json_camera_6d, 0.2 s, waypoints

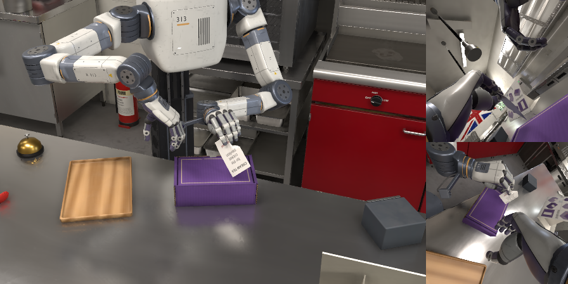R -147 -6 1413, -24 84 49, 97 22 11, 58, tips 15 11 124, 21 83 126, 4 84 125, -13 84 121, -27 86 109. L 39 -1 1449, 40 75 -52, 5 55 83, 0, tips 15 -48 122, 22 -53 126, 4 -50 124, -12 -47 122, -28 -49 110. Camera 921, 1 -86 -52
{"right": {"position": [-0.147, -0.006, 1.413], "rotation": [0.017, -0.503, 0.864, 0.970, 0.218, 0.108], "gripper": 0.058, "thumb": [0.015, 0.011, 0.124], "index": [0.021, 0.083, 0.126], "middle": [0.004, 0.084, 0.125], "ring": [-0.013, 0.084, 0.121], "little": [-0.027, 0.086, 0.109]}, "left": {"position": [0.039, -0.001, 1.449], "rotation": [-0.917, 0.357, -0.177, 0.053, 0.550, 0.833], "gripper": 0.000, "thumb": [0.015, -0.048, 0.122], "index": [0.022, -0.053, 0.126], "middle": [0.004, -0.050, 0.124], "ring": [-0.012, -0.047, 0.122], "little": [-0.028, -0.049, 0.110]}}

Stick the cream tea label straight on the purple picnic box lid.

{"right": {"position": [-0.147, -0.006, 1.413], "rotation": [0.017, -0.503, 0.864, 0.970, 0.217, 0.107], "gripper": 0.058, "thumb": [0.015, 0.011, 0.124], "index": [0.021, 0.083, 0.125], "middle": [0.004, 0.083, 0.126], "ring": [-0.013, 0.084, 0.121], "little": [-0.027, 0.086, 0.109]}, "left": {"position": [-0.002, -0.005, 1.460], "rotation": [-0.922, 0.350, -0.166, 0.059, 0.550, 0.833], "gripper": 0.000, "thumb": [0.016, -0.057, 0.119], "index": [0.020, -0.038, 0.119], "middle": [0.005, -0.045, 0.122], "ring": [-0.012, -0.047, 0.122], "little": [-0.028, -0.049, 0.110]}}
